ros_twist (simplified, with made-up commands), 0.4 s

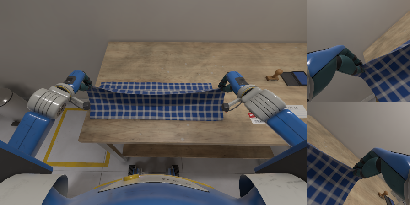R 496 -300 1032, 42 0 -91, 91 0 42, 0, tips 14 38 125, 22 48 125, 4 50 126. L 501 286 1033, 42 0 -91, -91 0 -42, 0, tips 14 -39 125, 20 -52 126, 4 -49 125. Base. Head 0 58. Camera 121 0 1498, 53 0 -85, 0 -100 0

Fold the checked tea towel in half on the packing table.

right_twist: {linear: {x: 0.001, y: 0.000, z: 0.001}, angular: {x: 0.00, y: 0.10, z: 0.00}}
right_gripper: {position: 0.000}
right_thumb: {thumb_x: 0.000, thumb_y: 0.000, thumb_z: 0.000}
right_index: {index_x: 0.000, index_y: 0.000, index_z: 0.000}
right_middle: {middle_x: 0.000, middle_y: 0.000, middle_z: 0.000}
left_twist: {linear: {x: 0.003, y: -0.001, z: 0.002}, angular: {x: 0.00, y: 0.10, z: 0.00}}
left_gripper: {position: 0.000}
left_thumb: {thumb_x: 0.000, thumb_y: 0.000, thumb_z: 0.000}
left_index: {index_x: 0.000, index_y: 0.000, index_z: 0.000}
left_middle: {middle_x: 0.000, middle_y: 0.000, middle_z: 0.000}
cmd_vel: {linear: {x: 0.000, y: 0.000}, angular: {z: 0.000}}
head: {pan: 0.00, tilt: 0.00}
